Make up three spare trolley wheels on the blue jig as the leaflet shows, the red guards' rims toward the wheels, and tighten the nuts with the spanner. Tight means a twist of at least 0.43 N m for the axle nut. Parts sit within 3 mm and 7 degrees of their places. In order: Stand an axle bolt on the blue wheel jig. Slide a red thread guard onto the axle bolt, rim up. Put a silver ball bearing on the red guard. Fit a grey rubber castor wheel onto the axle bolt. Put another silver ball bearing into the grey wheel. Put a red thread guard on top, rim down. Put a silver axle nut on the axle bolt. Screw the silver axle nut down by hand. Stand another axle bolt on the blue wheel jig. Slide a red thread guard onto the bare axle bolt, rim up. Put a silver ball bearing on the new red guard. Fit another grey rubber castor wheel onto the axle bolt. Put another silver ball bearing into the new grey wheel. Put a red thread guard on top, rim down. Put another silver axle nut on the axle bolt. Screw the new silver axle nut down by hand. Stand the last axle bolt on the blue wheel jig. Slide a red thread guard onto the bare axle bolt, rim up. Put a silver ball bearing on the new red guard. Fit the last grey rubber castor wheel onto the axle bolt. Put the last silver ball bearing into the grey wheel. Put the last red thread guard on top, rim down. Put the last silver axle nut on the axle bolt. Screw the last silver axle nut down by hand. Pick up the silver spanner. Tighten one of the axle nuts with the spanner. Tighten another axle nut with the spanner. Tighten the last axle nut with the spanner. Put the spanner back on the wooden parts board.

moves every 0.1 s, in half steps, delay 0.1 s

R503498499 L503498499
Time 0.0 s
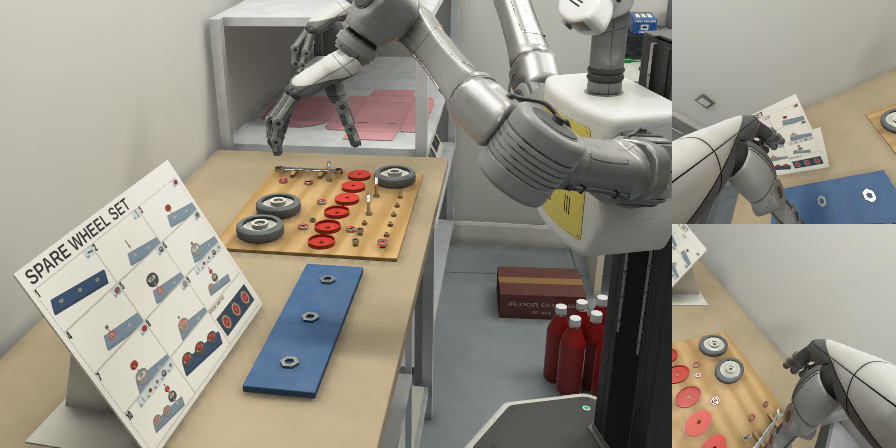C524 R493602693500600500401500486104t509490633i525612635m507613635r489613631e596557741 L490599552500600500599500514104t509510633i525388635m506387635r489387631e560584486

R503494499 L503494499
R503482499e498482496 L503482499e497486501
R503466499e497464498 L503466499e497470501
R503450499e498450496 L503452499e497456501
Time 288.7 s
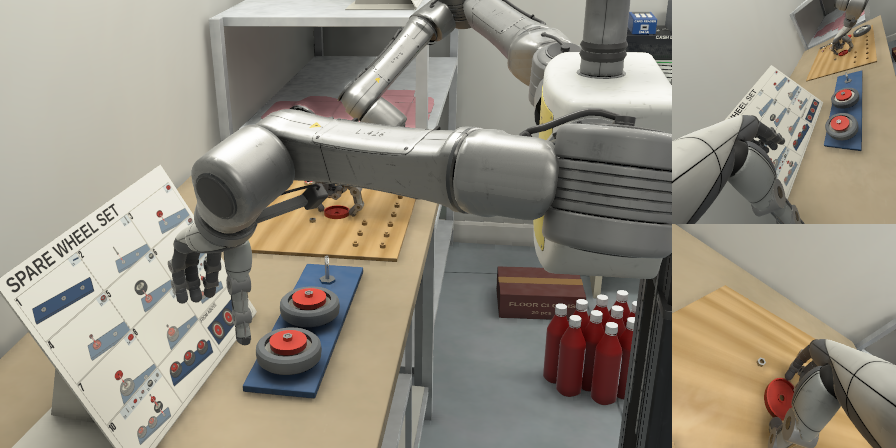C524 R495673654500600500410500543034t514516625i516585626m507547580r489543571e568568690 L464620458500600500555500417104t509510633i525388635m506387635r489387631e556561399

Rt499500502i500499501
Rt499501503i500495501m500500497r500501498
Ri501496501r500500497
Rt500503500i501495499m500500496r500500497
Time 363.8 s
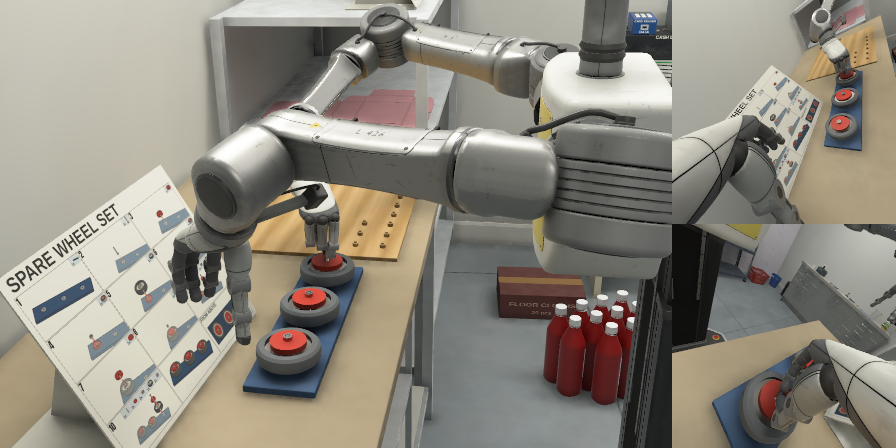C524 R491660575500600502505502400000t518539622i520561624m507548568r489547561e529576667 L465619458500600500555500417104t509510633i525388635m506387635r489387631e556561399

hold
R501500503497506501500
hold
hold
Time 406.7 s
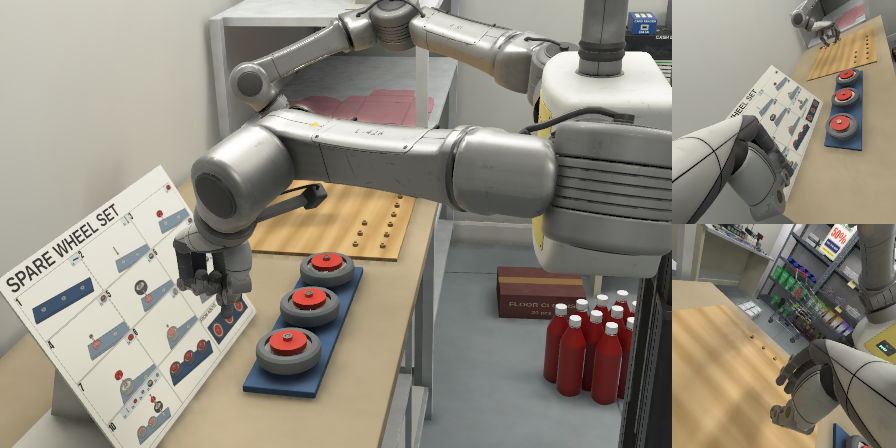C524 R484647652505600500599495510027t515529634i525573635m507571635r489543571e531571668 L464620458500600500555500417000t523452587i519449634m507453581r489456571e556561399

R490496616504430500500t500501500i500499500m500501500r500500501
R490498616504432500500
R490500616504432500500
R490500616506432501500i500499500
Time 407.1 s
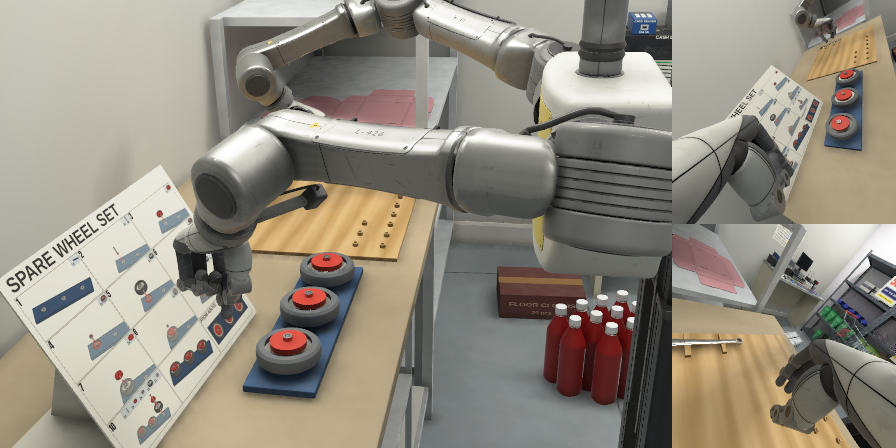C524 R481647676504600503584495554026t515530634i525572635m507572635r489543572e535566671 L464619458500600500555500417000t523452587i519449634m507453581r489456571e556561399

R491502617506430501500
R492506615506430501500
R491512614504430500500
R490522611503432502500
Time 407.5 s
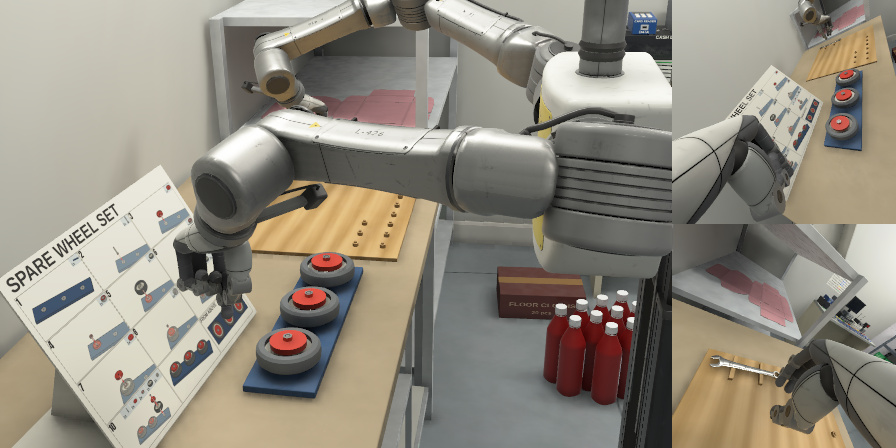C524 R479649699502600507549493587026t515530634i525571635m507572635r489543572e544564677 L465619458500600500555500417000t523452587i519449634m507453581r489456571e556561399

R490532607505436503500
R493544587504458505500
R496550563502482504500
R498542534
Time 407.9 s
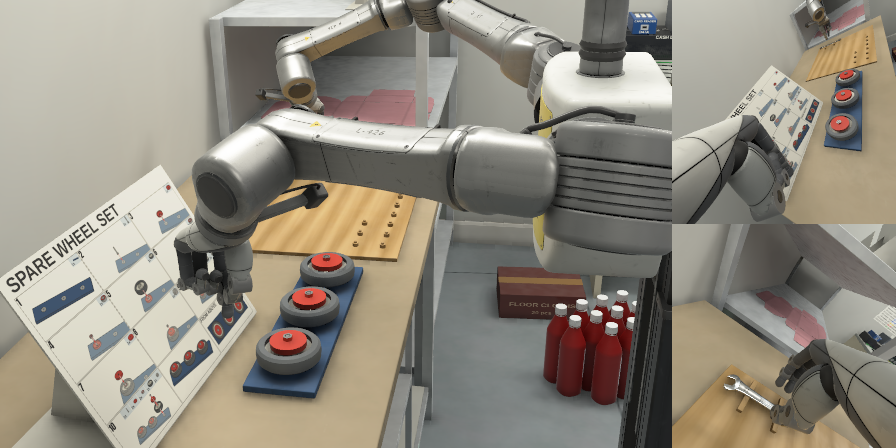C524 R477657717499600508521493598026t515530634i525571635m507572635r489543572e550568682 L465619458500600500555500417000t523452587i519449634m507453581r489456571e556561399

R500528512
R502512501
R504506500
hold
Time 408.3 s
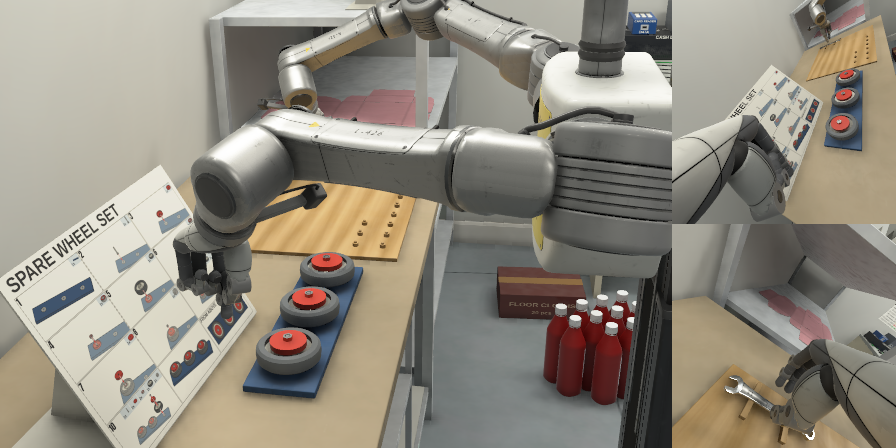C524 R477661718498600508521492598026t515530634i525571635m507572635r489543572e549571683 L464619458500600500555500417000t523452587i519449634m507453581r489456571e556561399

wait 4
R501498498
hold
R501498498
hold
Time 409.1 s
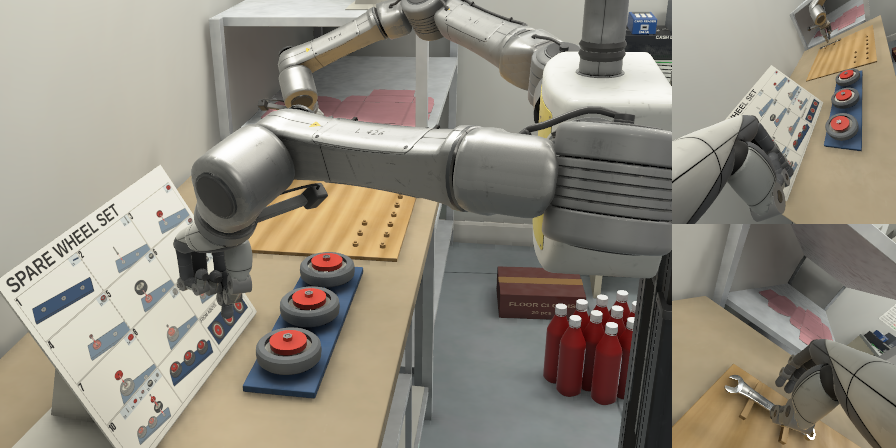C524 R477661718498600508521492598026t515530634i525571635m507572635r489543572e549571682 L464619458500600500555500417000t523452587i519449634m507453581r489456571e556561399

hold
R500512500
R500528500
R500540500
R500540500
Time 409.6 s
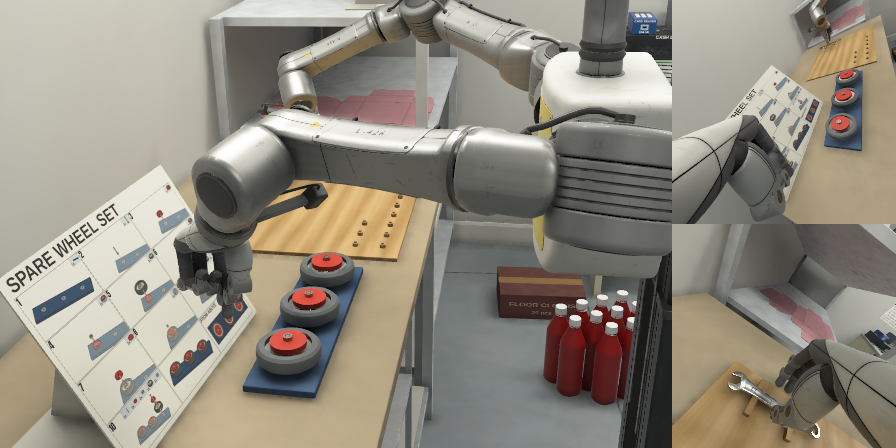C524 R477666718498600508521492598026t515530634i525571635m507572635r489543572e547574682 L464619458500600500555500417000t523452587i519449634m507453581r489456571e556561399

R503530499
R503516499
R503506499
hold
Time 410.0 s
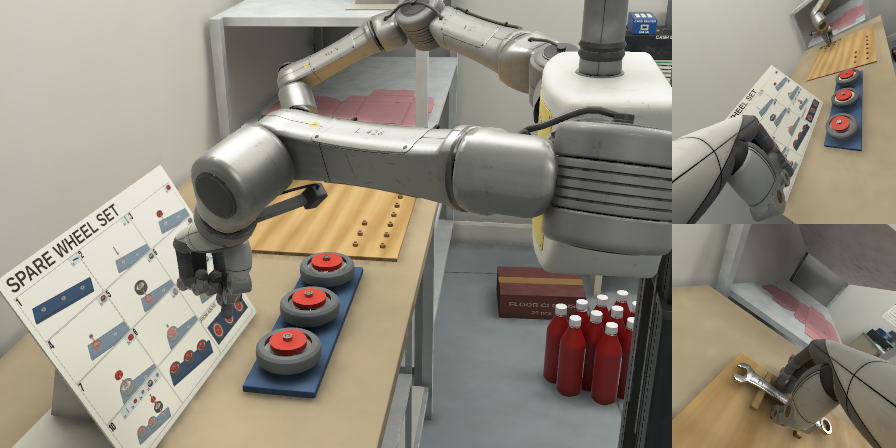C524 R477671718498600508521492598025t515530634i525571635m507572635r489543572e546576682 L465619458500600500555500417000t523452587i519449634m507453581r489456571e556561399

hold
Rt500499500
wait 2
R502500501t500502500i500497500m500497500
R502496501t501503500i500495500m500495500
Rt501504500
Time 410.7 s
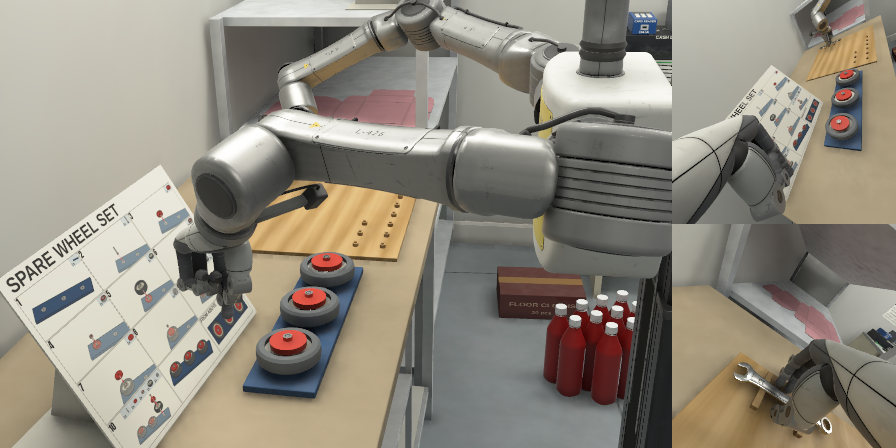C524 R477671718498600508520492598023t515531634i526570635m507570635r489543572e546576682 L464620458500600500555500417000t523452587i519449634m507453581r489456571e556561399

Ri500495500m500495500
Rt500503500i500495500m500495500
Rt500503500i500495500m500495500
Rt500503500i500495500m500495500
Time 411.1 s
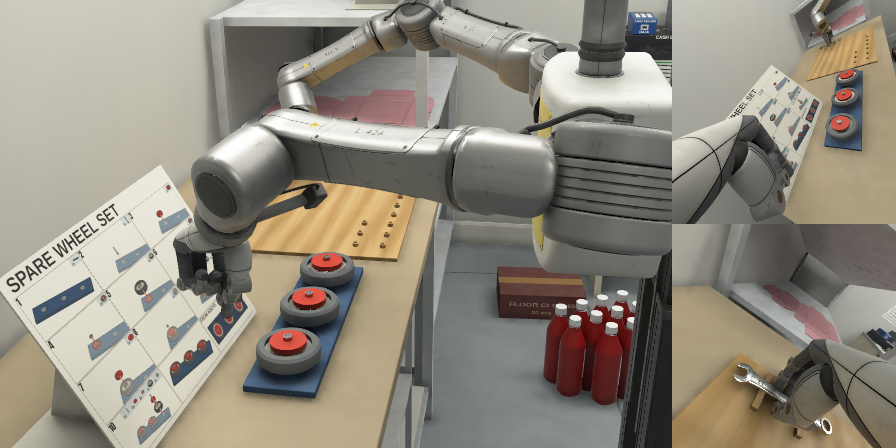C524 R477670718498600508521492598012t516535634i526564636m507564635r489543572e546576682 L464619458500600500555500417000t523452587i519449634m507453581r489456571e556561399

Rt500501500i500499500m500499500r500500499
Rt500506498i499497498m500498498r500500498
Rt501513496i499495497m500495497r500500497
Rt501516495i499493497m499494497r500500497
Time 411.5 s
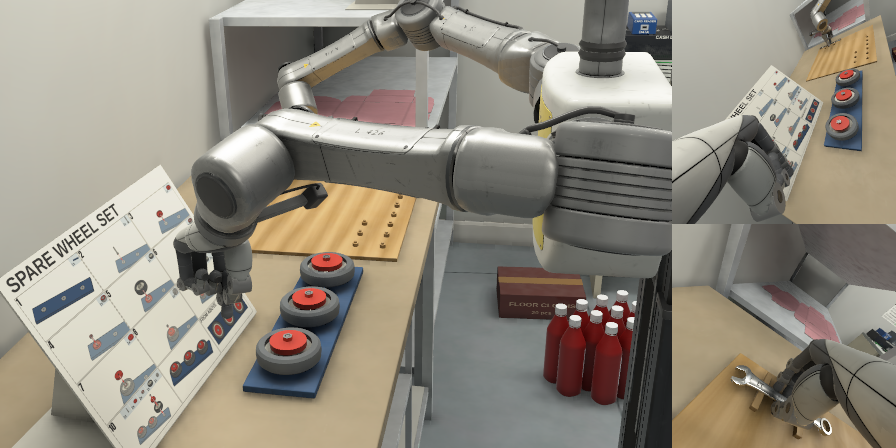C524 R477670718498600508521492598010t516536634i526562635m507562635r489543570e546576682 L464619458500600500555500417000t523452587i519449634m507453581r489456571e556561399

Rt501514495m499494497r500500497
R503492499t501514496i498493498m499493497r500500497
R503488499t501514496m500493497r500500497
R503486499t501514496i498492498r500500497
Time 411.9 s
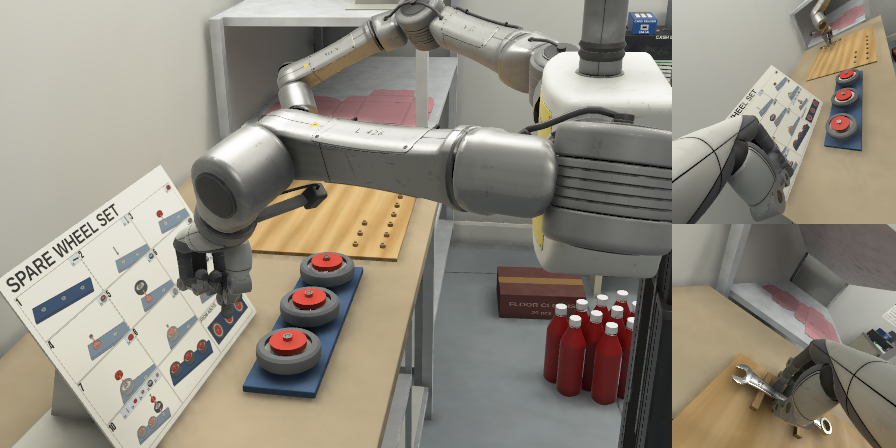C524 R477670718498600509521492598009t516537634i525562635m506562635r489543566e547576682 L464619458500600500555500417000t523452587i519449634m507453581r489456571e556561399

R503486499t501514495r500501497
R502488501t501514495r500501497
R502490501t501514495
Rt501514495r500501498
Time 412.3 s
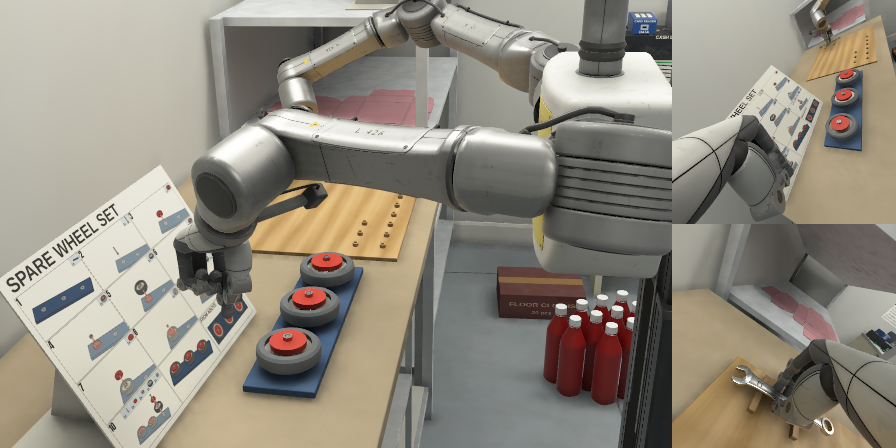C524 R477668718498600508520492598009t516537634i525562636m507562635r489544562e547575682 L464619458500600500555500417000t523452587i519449634m507453581r489456571e556561399

Rt501514496
Rt501514496r500501499
Rt500514496r500502499
R501496498t501514495
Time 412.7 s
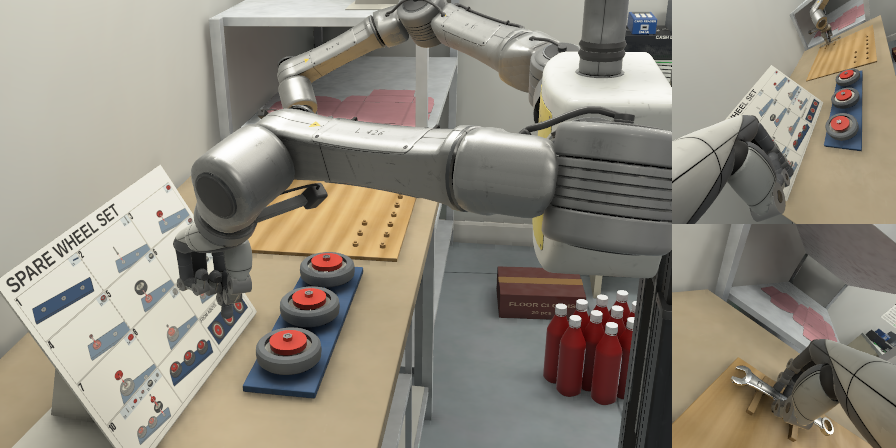C524 R477667718498600508521492598009t516537634i525562636m507562635r489546561e547574682 L464619458500600500555500417000t523452587i519449634m507453581r489456571e556561399

R502486497t500514495
R503472492t500514495
R503452476t500514496
R505442454t500514496
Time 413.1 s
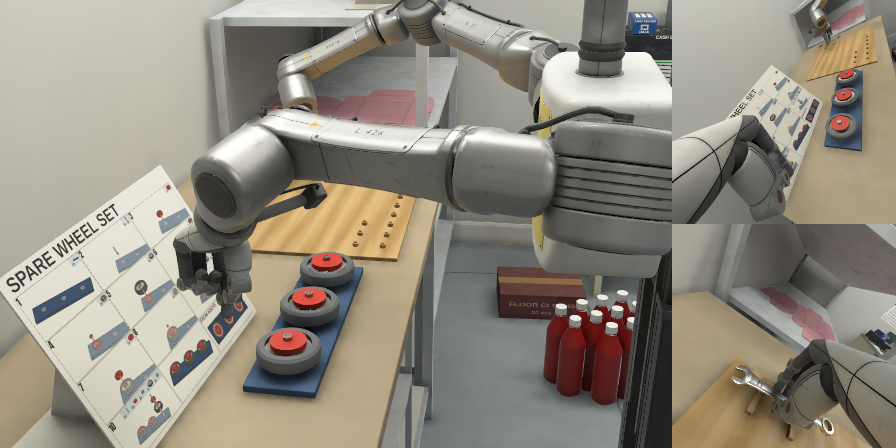C524 R477664717498600509521492598009t516537634i525562636m507562635r489547560e549571682 L464619458500600500555500417000t523452587i519449634m507453581r489456571e556561399

R505446430t500514496
R507458417t500514495
R506470410499496497500t500514495
R506480407499490497500t500514495m499494498e487474483
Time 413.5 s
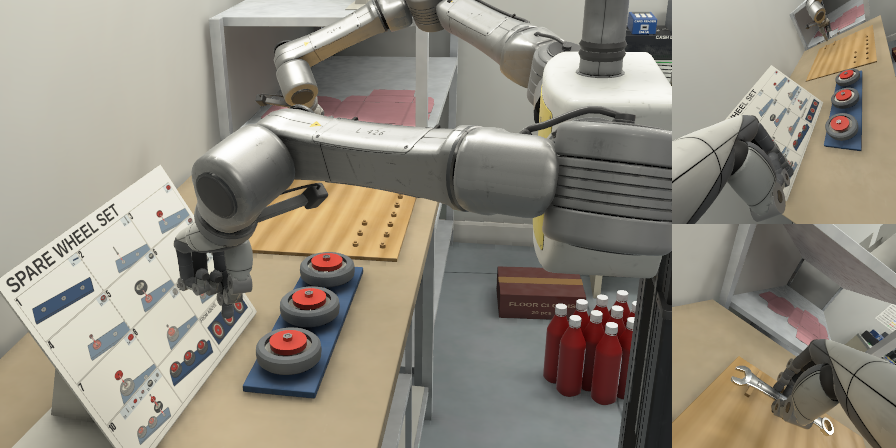C524 R477654703497600509520492598009t516537634i525562636m507562635r489547560e550564681 L465619458500600500555500417000t523452587i519449634m507453581r489456571e556561399

R507486405499484497500t500514496
R508488404499480497500t500514495
R508492404499476497500t500514496m500494497
R508494404498476499500t500514495
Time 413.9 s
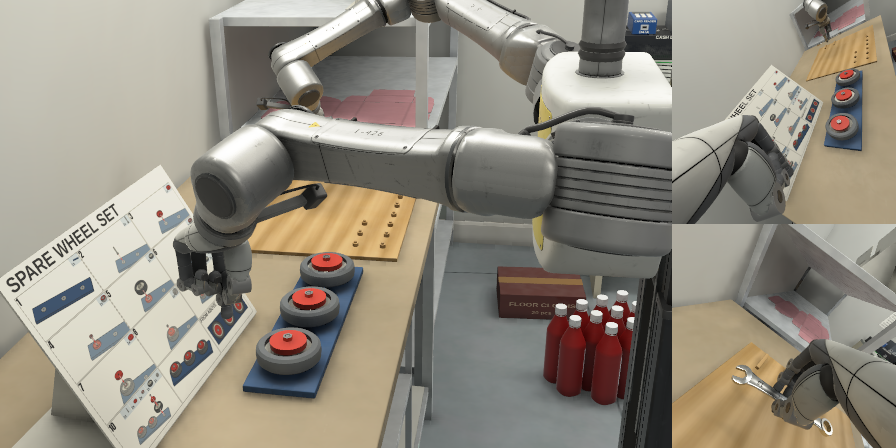C524 R478651684498600509509491599009t516537634i525562636m506562635r489547560e548559678 L464619458500600500555500417000t523452587i519449634m507453581r489456571e556561399

R508498404498476499500t500514495
R507498405498476499500t500514495
R507498405498476499500t500514495e470490472
R508498404499478497500t499514496e466488467
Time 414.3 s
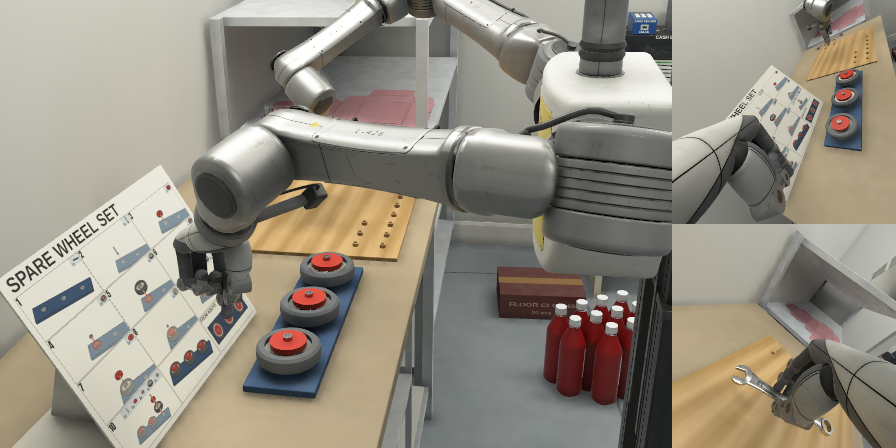C524 R479651664496600508491492599009t516537634i525562636m507562635r489547560e544557674 L464619458500600500555500417000t523452587i519449634m507453581r489456571e556561399

R507498405499478497500t499514496e462490462 L503500507502504501500
R507500405498476499500t499514496 L505504515503512499500
R507500405498476499500t499514495 L508510526506522499500
R508498406498476499500t499514495 L511512535508528498500
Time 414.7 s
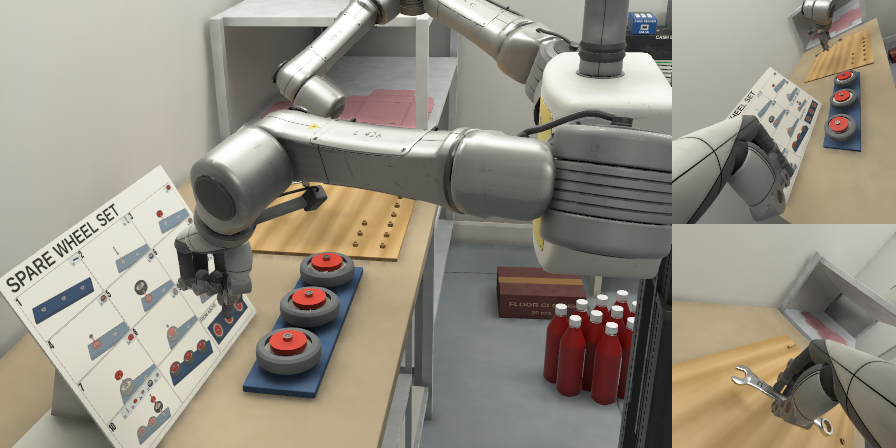C524 R480651644496600508475492596009t516537634i525562636m507562635r489547560e537555667 L465620459500600502551501414000t523452587i519449634m507453581r489456571e554562399

R507498405498476499500t499514495 L511516542509534496500
R508498406498476499500t499514495 L512516545509536496500
R508498406498476499500t499514496 L512518545509536496500
R507498408498478499500t499514496e459496444 L512516545510536495500
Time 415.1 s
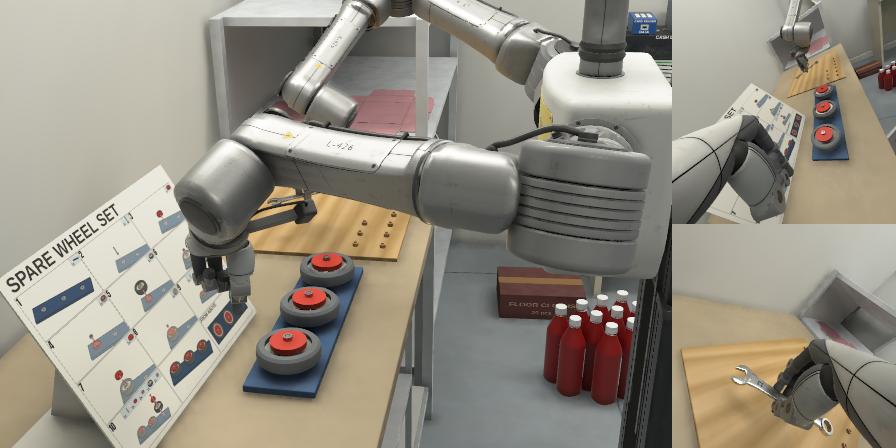C524 R481651625496600507459492591009t516537634i525562636m507562635r489547560e529554658 L467624468503600508529506404000t523452587i519448635m507453581r489456571e546566400

R507498408498478499500t499514496 L512516545510536495500
R507498405500476500500t499514495 L512516545509536496500
R508500406500476500500t499514495 L510518544511536497500
R508498406498476499500t499514495 L510516544511536497500
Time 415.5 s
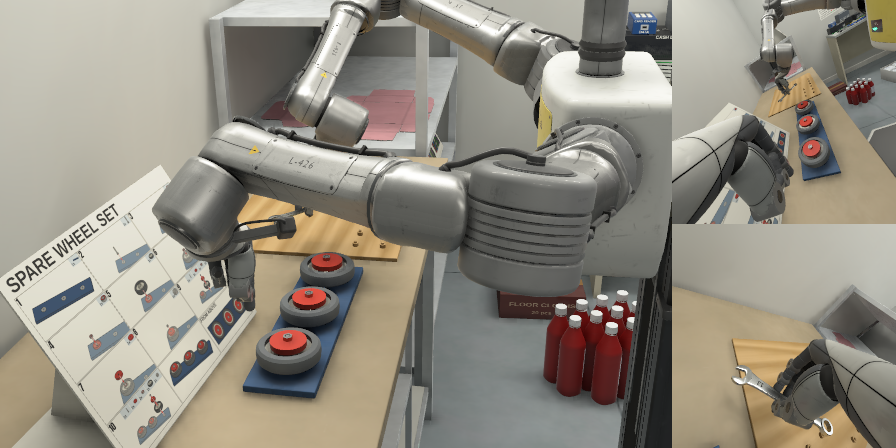C524 R481651605495600506444492583009t516537634i525562636m507562635r489547560e521554645 L469628477509599513504512401000t523452587i519448635m507453581r489456571e536571403

R507498408498476499500t499514496 L509518546509536496500
R507498408498476499500t499514496 L511518547509536496500
R507498408498476499500t498514496 L511518547509536496500
R507498405498476499500t498514495e478500430 L512516545509536496500
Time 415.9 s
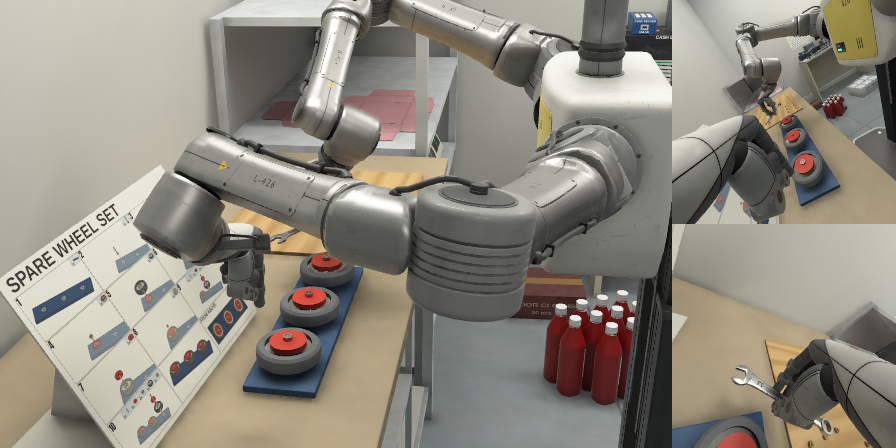C524 R482651586495600505431493572009t516537634i525562636m507562635r489547560e515554633 L471632486515597517479520404000t523452587i519448635m507453581r489456571e525579407

R507498405498476499500t498514495i499493497 L512518545509536496500e440532536
R508498406498476499500t498514495 L512518545509536496500e441534539
R508496406498476499500t498514495 L511518547509536496500e441536541
R507498408498478499500t498514496 L511522547509536496500
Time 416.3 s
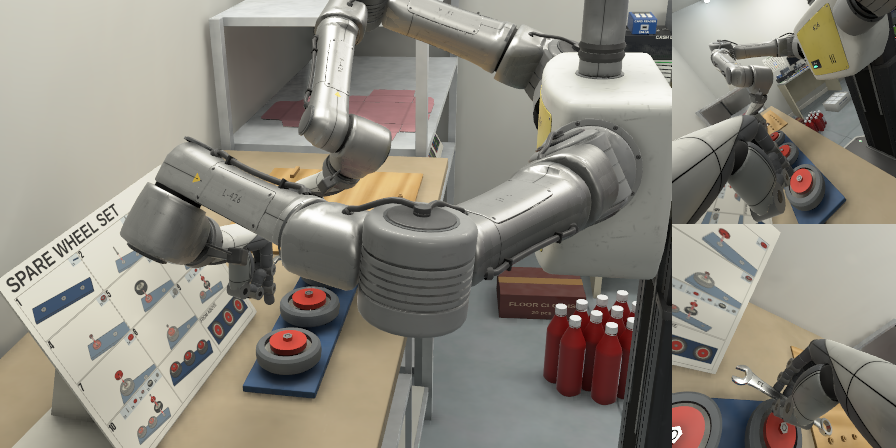C524 R483651566495600504420494560009t516537634i525562635m507562635r489547560e511554618 L473636495522596519456527415000t523452587i519448635m507453581r489456571e514586414

R507498408498476499500t498514496 L510526548508532498500
R507500408499476502500t498514496 L512534550507528497500
R507500408499480502500t498514495 L512546545504516498500
R509502409498484499500t498514495 L512556538
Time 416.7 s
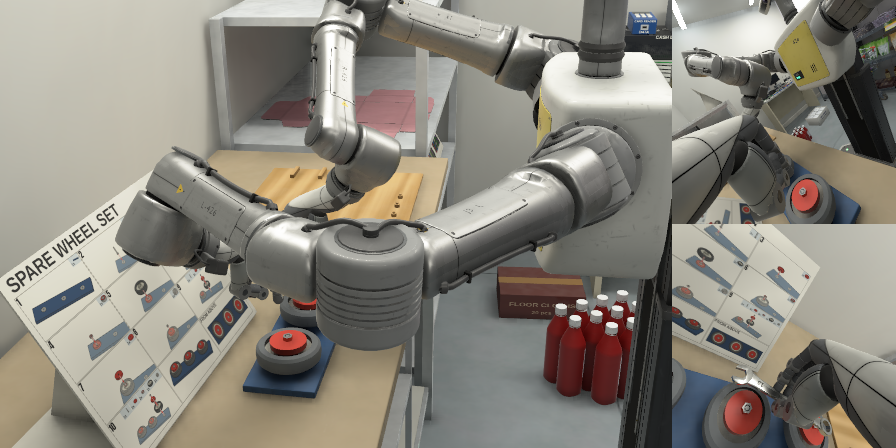C524 R484651547495600503411494546009t516537634i525562635m507562635r489547560e509556603 L476642505529594519439533428000t523452587i519448635m507453581r489456571e505594422

R508510423498490499500t498514495 L510546522
R506516440t498514496 L505528510501500503500
R505518465t498514496 L502512504
R504514486t498514496 L502504501
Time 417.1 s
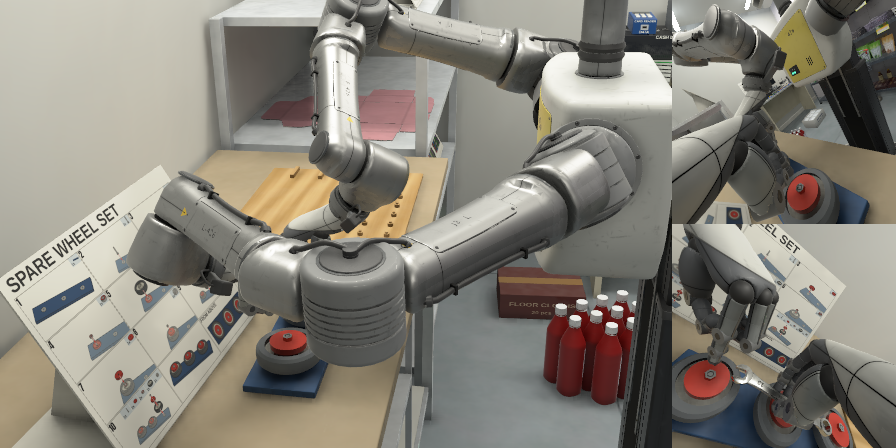C524 R484654532496600503409495540009t516537634i525562635m507562635r489547560e508560592 L477651509529594519438533429000t523452587i519448635m507453581r489456571e504598424

R503510499t498514495 L502500501
Rt498514495
R502500501499498502500t498514495
Rt498514496
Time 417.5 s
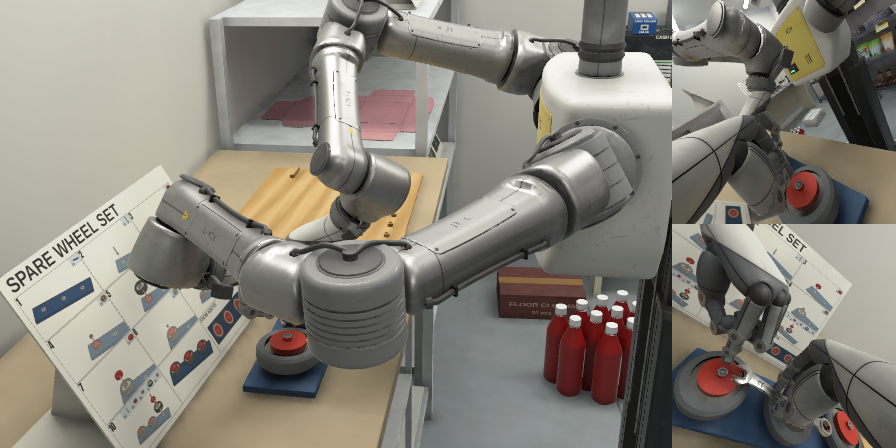C524 R485656531496600503409495540009t516537634i525562635m507562635r489547560e507561592 L477652509529594519438533429000t523452587i519448635m507453581r489456571e504598424

Rt497514496
Rt497514496
Rt497514495
Rt497514495
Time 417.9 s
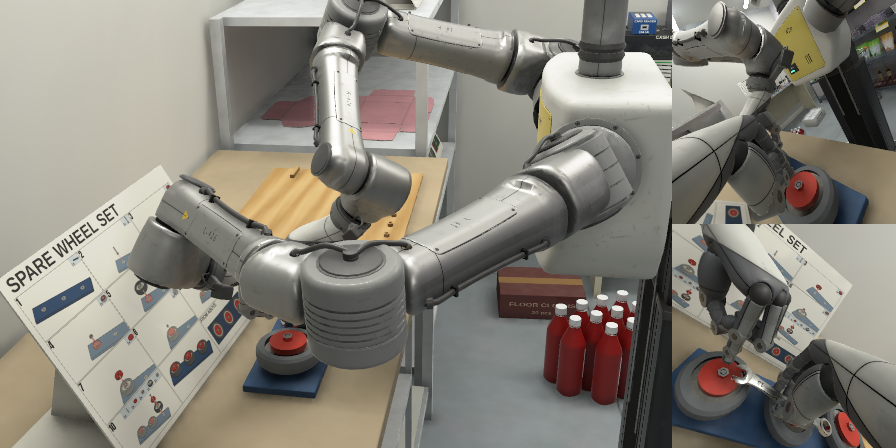C524 R484656530495600502408494540009t516536634i525562635m507562635r489547560e507561592 L477651508528594519438533429000t523452587i519448635m507453581r489456571e504598424

Rt497514495
Rt497514495
R503498502t497514495 L503498502
Rt497514496
R502498504t497514496
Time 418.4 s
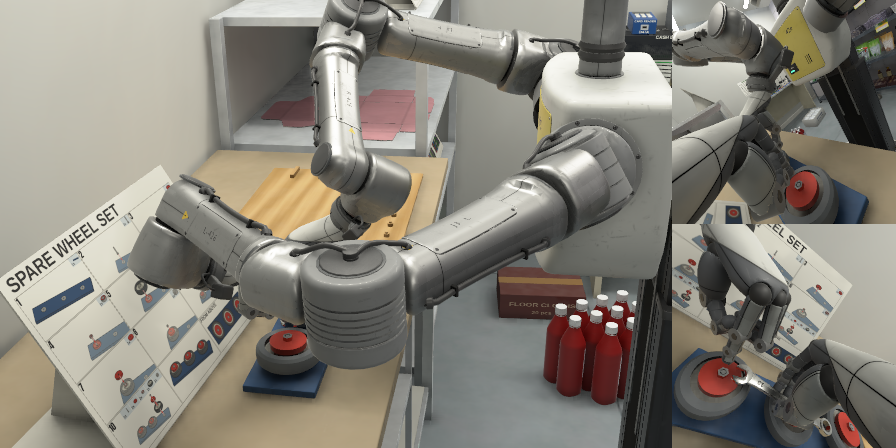C524 R485656531495600502408494540009t516537634i525562635m507562635r489547560e507561592 L477651509528594519438533429000t523452587i519448635m507453580r489456571e504598424

Rt497514496
Rt497514495
Rt497514495
Rt497514495 L502504504
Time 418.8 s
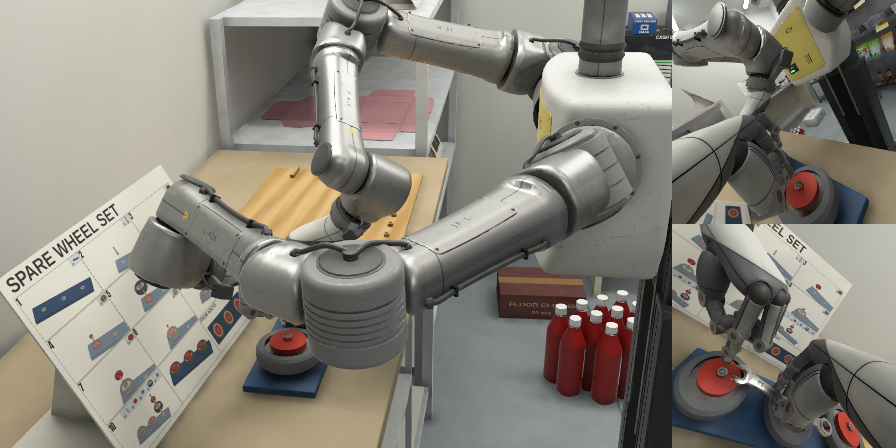C524 R484656531495600502408494540009t516537634i525562635m507562635r489547560e507561592 L477651509528594519438533429000t523452587i519448635m507453580r489456571e504598424

R503500499t497514495 L502516504e492502509
Rt497514495 L503524502e492506509
R502502501501500498500t497514495 L502524501e497514505
R502502501503498499500t497514496 L502520501
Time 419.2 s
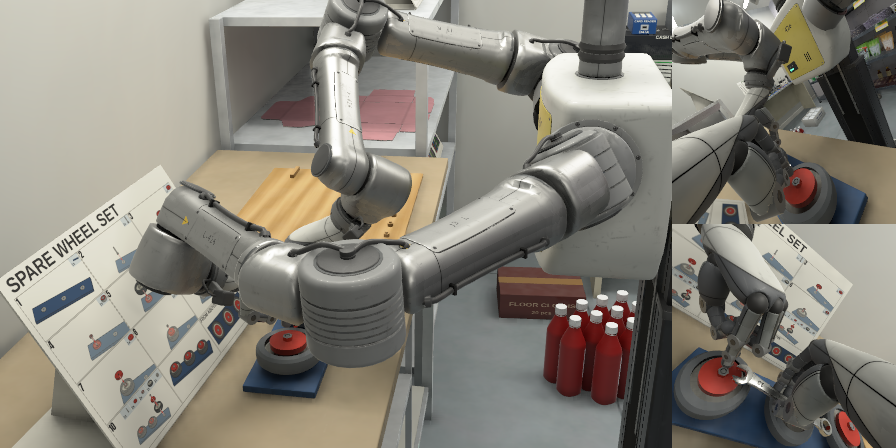C524 R485657531495600502408495540009t516537634i525562635m507562635r489547560e507562592 L477655509529594519438533429000t523452587i519448635m507453581r489456571e504600424

R501502498t497514496 L503516502
R503504499502498501500t497514495 L503514502
R500502500t496514495m500495498 L503512502
R500502500503498499500t496514495 L503512502
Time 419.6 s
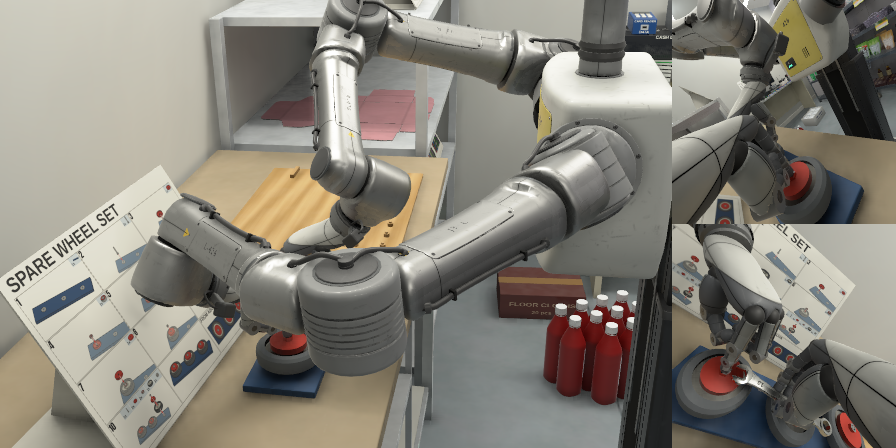C524 R484658530495600504408494538009t516537634i525562635m507562635r489547560e507562591 L477658509529594519438533429000t523452587i519448635m507453580r489456571e504601425

R501502498t496514495 Li499500500
R501502498501498498500t496514495i499494498
R499502497501498498500t496514495
R499502497t496514495
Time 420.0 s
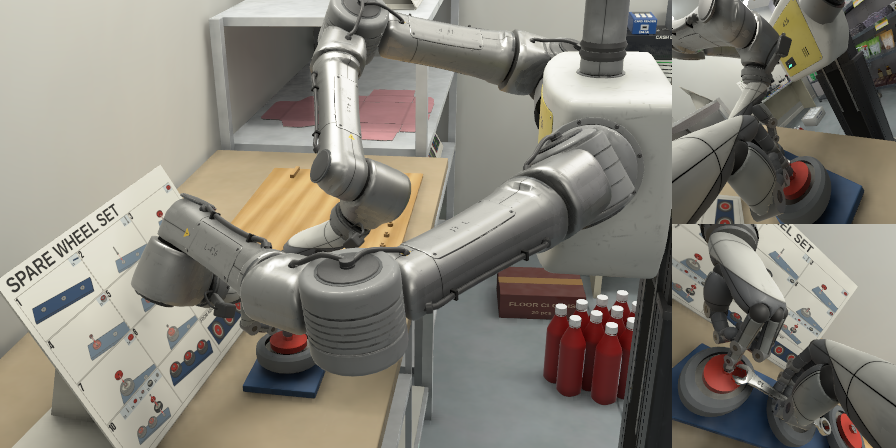C524 R484658530496600505407494537009t516537634i525562635m507562635r489547560e507563590 L477658509529594519438533429000t523452587i518447635m507453581r489456571e503601425

R500502493502498501500t496514496 Li500502499
R500500488t496513495m499494497
R500498486t496513495
R500498486t496513495 Li499500500
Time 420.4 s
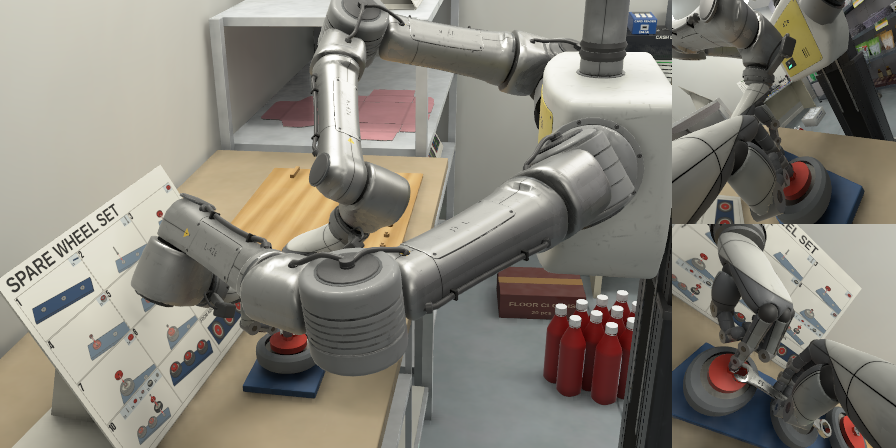C524 R484659528496600506407494536009t516537633i526562635m507562635r489547560e507563587 L477658509529594519438534429000t523452587i518448634m507453581r489456571e503601425

R498498487t496513496 Li499499501
R502498489500502500500t496513496
R504498493500506500500t496514496 Li500503499
R507498497497510501500t496514496
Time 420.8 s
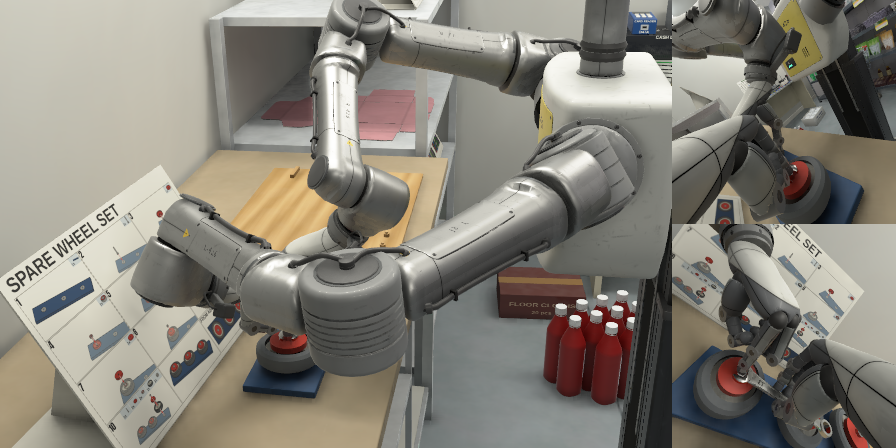C524 R484659525496600507407494537009t516537633i525562635m506561635r489547560e508564585 L477658509529594519438534429000t523452587i518448635m507453580r489456571e503601425

R506498499497510501500t496514496
R504498500500508500500t496514496
R504498500t496513496
Rt495513495 L502512501
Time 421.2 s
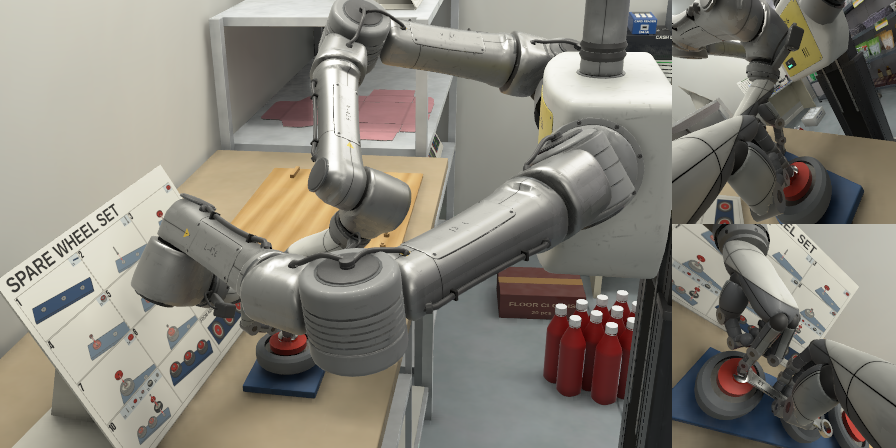C524 R485659525496600506410494543009t516537634i526562635m506562635r489547560e508565584 L477658509529594519438533429000t523452587i519449634m507453580r489456571e503601425

Rt495513495
Rt495513495i499493497
Rt495513496e496512507
Rt495513496e491526515 Li500501500
